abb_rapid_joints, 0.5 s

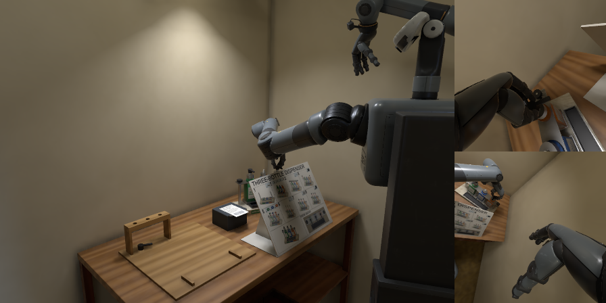R joints 143 30 -81 62 -69 104 -149, 388 118 690, -7 -39 -92, 89 39 -23, 96, tips 17 -13 122, 29 106 123, 6 107 125, -18 107 121. L joints 30 58 -10 67 84 -73 -49, 619 483 210, 0 0 -100, -75 66 0, 15, tips 17 -30 123, 25 -63 125, 6 -60 123, -14 -43 57. Torso joints 792. Base. Camera -967 268 653, 93 29 -23, 29 -96 -1
T_ROB_R: MoveAbsJ [142.9,30.3,-80.6,62.5,-69.0,104.4,-148.7], vmax, fine, tool0;
T_ROB_R: g_MoveTo 96.0;
T_ROB_R: Set_thumb [16.8,-12.8,121.9];
T_ROB_R: Set_index [29.1,106.0,123.5];
T_ROB_R: Set_middle [5.6,107.0,124.6];
T_ROB_R: Set_ring [-18.0,106.8,121.1];
T_ROB_L: MoveAbsJ [30.1,57.6,-9.7,66.7,84.5,-73.1,-49.3], vmax, fine, tool0;
T_ROB_L: g_MoveTo 14.5;
T_ROB_L: Set_thumb [17.2,-30.3,123.1];
T_ROB_L: Set_index [24.9,-62.8,125.0];
T_ROB_L: Set_middle [5.6,-59.7,123.3];
T_ROB_L: Set_ring [-13.5,-42.6,56.5];
Set_torso [792.0];
Set_base [0.0,0.0,0.0];

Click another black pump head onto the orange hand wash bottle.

T_ROB_R: Set_thumb [16.8,-12.7,121.9];
T_ROB_R: Set_index [29.1,105.9,123.5];
T_ROB_L: MoveAbsJ [30.1,57.6,-9.8,66.7,84.5,-73.2,-49.3], vmax, fine, tool0;
T_ROB_L: g_MoveTo 24.3;
T_ROB_L: Set_thumb [16.9,-24.5,123.5];
T_ROB_L: Set_index [25.6,-68.9,125.1];
T_ROB_L: Set_middle [5.6,-66.6,123.5];
T_ROB_L: Set_ring [-13.4,-42.6,56.4];
